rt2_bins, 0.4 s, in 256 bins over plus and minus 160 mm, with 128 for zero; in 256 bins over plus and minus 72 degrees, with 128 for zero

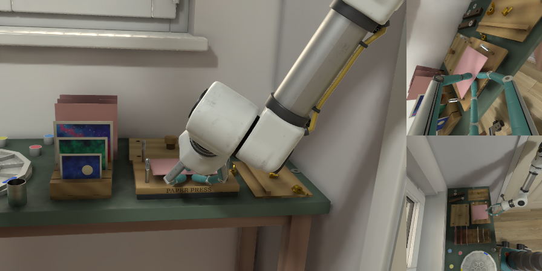R 360 -342 45, 78 17 -61, -59 -13 -80, 13, tips 0 -13 200, 11 6 200, -11 6 199. Base. Camera -451 -380 380, 95 2 -30, 4 -100 5

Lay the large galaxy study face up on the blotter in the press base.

0 120 127 129 127 132 129 236 128 128 128 128 128 128 128 128 128 128 128 128
